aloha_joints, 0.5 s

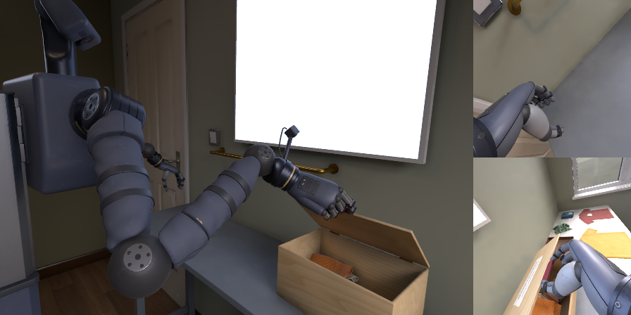R joints -23 40 42 125 9 -78 109, 399 -616 296, 75 -16 -64, -20 -98 0, 29, tips 16 16 124, 15 76 125, 6 45 63, -10 43 56, -22 42 51. L joints 76 57 -100 99 53 -34 38, 581 240 149, 6 -2 -100, -92 39 -6, 52, tips 14 -14 124, 21 -80 126, 4 -80 126, -12 -81 121, -28 -83 109. Torso joints 799. Camera -224 -815 506, 77 62 -15, 63 -77 1
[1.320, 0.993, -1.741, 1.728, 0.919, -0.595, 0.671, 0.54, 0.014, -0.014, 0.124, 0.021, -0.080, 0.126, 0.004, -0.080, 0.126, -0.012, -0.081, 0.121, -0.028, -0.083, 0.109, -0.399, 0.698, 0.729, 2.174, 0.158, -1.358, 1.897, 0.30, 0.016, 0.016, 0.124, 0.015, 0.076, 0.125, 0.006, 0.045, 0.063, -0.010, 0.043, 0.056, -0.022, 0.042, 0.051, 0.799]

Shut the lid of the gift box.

[1.320, 0.994, -1.741, 1.730, 0.917, -0.596, 0.672, 0.54, 0.015, -0.014, 0.124, 0.021, -0.080, 0.126, 0.004, -0.080, 0.126, -0.012, -0.081, 0.121, -0.028, -0.083, 0.109, -0.472, 0.600, 0.747, 2.194, 0.122, -1.280, 1.878, 0.14, 0.018, 0.036, 0.120, 0.017, 0.056, 0.121, 0.006, 0.045, 0.063, -0.010, 0.043, 0.056, -0.021, 0.041, 0.051, 0.799]
